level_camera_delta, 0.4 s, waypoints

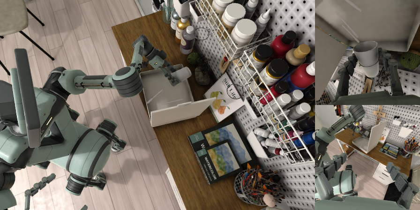R -248 670 -17, 52 50 69, 75 12 -65, 116. L 90 989 507, 68 62 -39, 9 46 89, 63. Camera 1083, 0 94 34, 100 0 0

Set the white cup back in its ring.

R500500500 L485448494461470515494
